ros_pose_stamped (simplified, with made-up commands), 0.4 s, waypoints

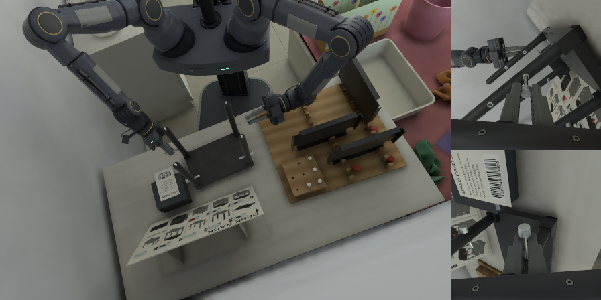R 497 -140 115, 34 42 -84, -79 -37 -50, 5. L 371 156 110, 41 -91 -2, 64 30 -71, 12. Base. Camera 852 252 1092, -34 -17 -93, -5 98 -17
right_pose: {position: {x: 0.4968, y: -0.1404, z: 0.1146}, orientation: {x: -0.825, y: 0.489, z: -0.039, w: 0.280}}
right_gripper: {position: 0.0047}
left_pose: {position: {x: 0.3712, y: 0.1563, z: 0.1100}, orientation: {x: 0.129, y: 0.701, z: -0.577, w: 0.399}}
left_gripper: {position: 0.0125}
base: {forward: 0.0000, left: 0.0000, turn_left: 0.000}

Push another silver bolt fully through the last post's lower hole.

right_pose: {position: {x: 0.5004, y: -0.1381, z: 0.1120}, orientation: {x: -0.825, y: 0.489, z: -0.039, w: 0.279}}
right_gripper: {position: 0.0005}
left_pose: {position: {x: 0.3683, y: 0.1540, z: 0.1081}, orientation: {x: 0.128, y: 0.701, z: -0.577, w: 0.399}}
left_gripper: {position: 0.0000}
